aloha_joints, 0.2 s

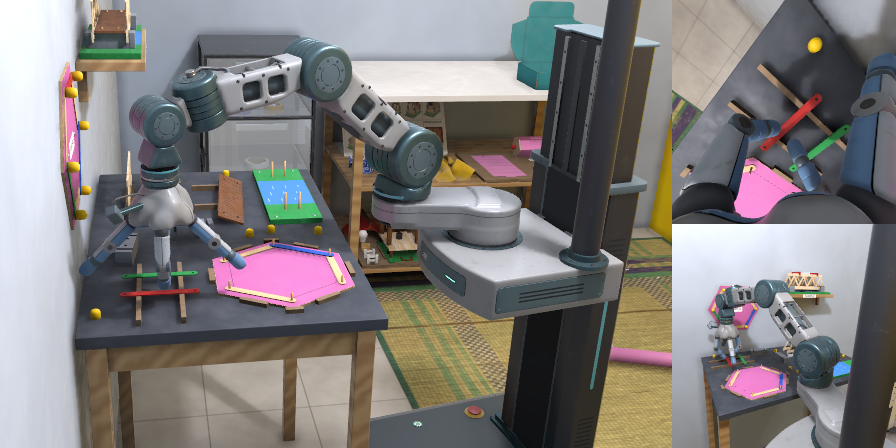R joints 19 -31 41 67 0 72 113, 697 50 828, 0 0 -100, -19 -98 0, 19, tips 0 -19 158, 124 0 138, 0 19 158, -124 0 138. Torso joints 462. Camera 903 1321 1442, -34 -86 -38, -93 35 4
[0.324, -0.538, 0.719, 1.166, 0.002, 1.254, 1.970, 0.12, 0.000, -0.019, 0.158, 0.124, 0.000, 0.138, 0.000, 0.019, 0.158, -0.124, 0.000, 0.138, 0.462]

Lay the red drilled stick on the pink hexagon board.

[0.323, -0.541, 0.719, 1.171, 0.006, 1.243, 1.970, 0.12, 0.000, -0.019, 0.158, 0.124, 0.000, 0.139, 0.000, 0.019, 0.158, -0.124, 0.000, 0.139, 0.462]
